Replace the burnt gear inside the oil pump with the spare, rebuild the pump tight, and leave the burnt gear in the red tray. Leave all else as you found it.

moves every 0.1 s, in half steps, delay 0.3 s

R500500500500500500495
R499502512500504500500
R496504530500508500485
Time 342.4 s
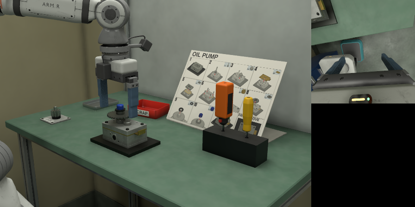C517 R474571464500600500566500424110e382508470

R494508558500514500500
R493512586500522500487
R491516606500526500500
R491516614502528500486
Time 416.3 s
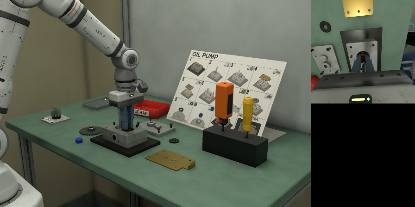C517 R474609539499600500430500428013e414497493

R500396502
R500396506
R503412516
R509446545
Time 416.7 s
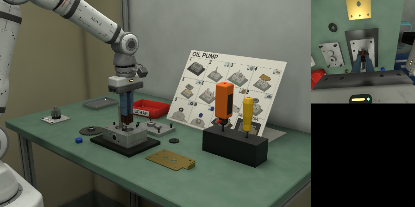C517 R474595539500600500430500428013e409495489

R515478573500500500500
R518504597500500498500
R519516607
R519524609
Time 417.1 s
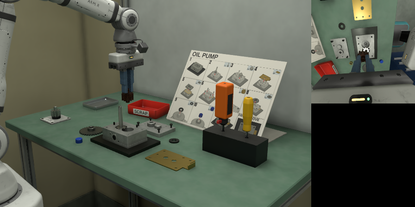C517 R475580545500600500430500428013e406494487

R521532610504500500500
R521534608
R521534608
R521534608502500498500
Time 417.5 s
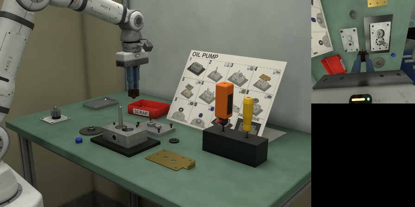C517 R479583567500600500430500429013e415500501

R521536610
R521534610502500498500
R521534608502500498500
R520532601
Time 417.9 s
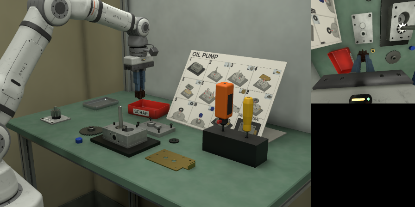C517 R484590590501600501430501429013e424511517

R518528593504500498500
R514522571
R509514547
R505506522
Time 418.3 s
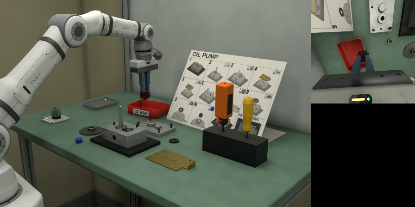C517 R488598614501600502430502429013e433533537

hold
hold
hold
hold
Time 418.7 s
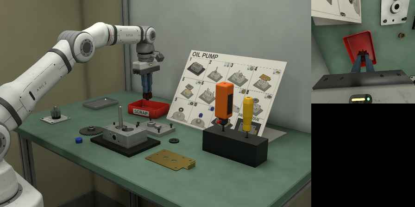C517 R490600620502600503430503429013e435541542

R502518506502500498500
R501540510506500496500
R499560508504500496500
R500562502
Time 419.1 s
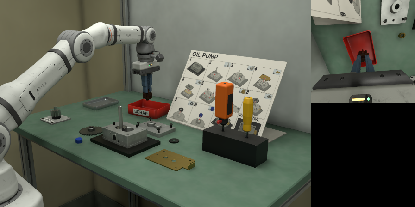C517 R490600620502600503430504429013e435541542

R500552500
R500532500
R498512500
R498506498
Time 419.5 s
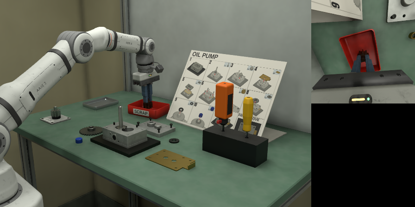C517 R490613621504600505430507429013e434542542

hold
hold
R500498500500500500500
hold
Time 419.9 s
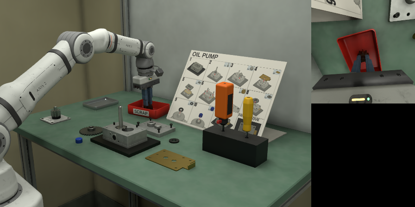C517 R490615621504600506430507429013e435542543

hold
hold
R500500500500500500515
hold
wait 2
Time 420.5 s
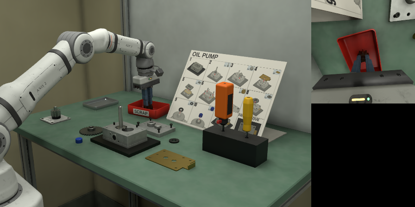C517 R490615622504600506430507429013e435542543

hold
R498490498
R496476496
R488458495
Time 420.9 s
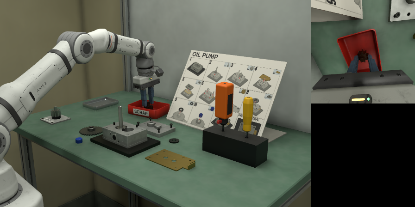C517 R490615622504600506430507429028e435542543

R474446494500498502500
R448458493
R423478487498496502500
R403494484496494500500
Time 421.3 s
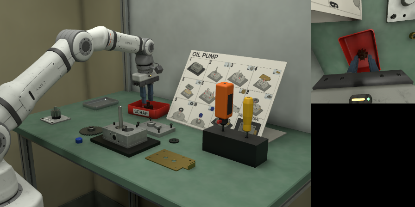C517 R489610621504600506430507429028e434540542

R393498483498494502500
R389498483498494502500
R389498481498494502500
R389498481498494502500
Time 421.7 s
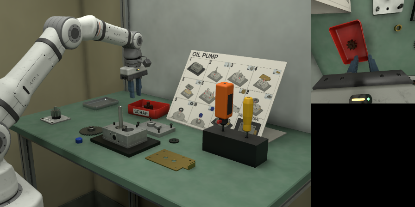C517 R475605619503600505432506427028e425528538

R389498481498494502500
R389498483498496502500
R389498483496496502500
R391498483496494502500
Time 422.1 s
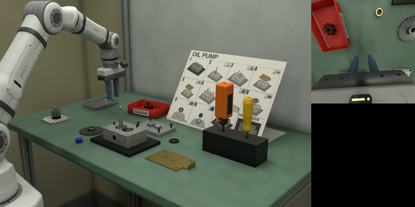C517 R452605615502600504435505424028e413517533

R391498481498494502497
R389500481498494502500
R389498483498494502497
R395498483498494502500
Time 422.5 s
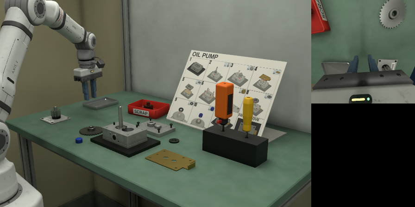C517 R429604612502600502438503421028e402510528

R401498484498494502500
R421500487
R444500492498498502500
R472500496
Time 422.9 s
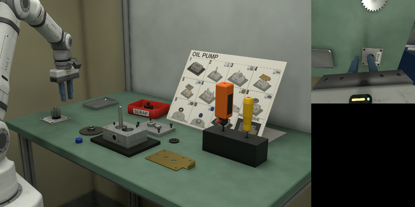C517 R406604608501600501442502419025e393506524

hold
hold
hold
R504504504500506500500
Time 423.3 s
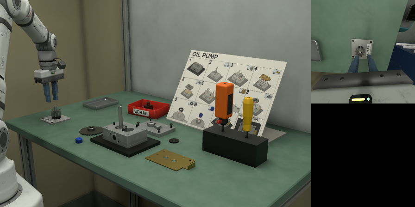C517 R394604606501600500443500418025e388505523

R508512506500514500500
R513524511500522500500
R515532513500524500500
R509538509500518500500
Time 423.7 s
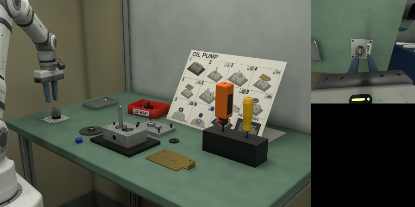C517 R394605607500600500441500419025e388505523

R502538504
R498526500
hold
hold
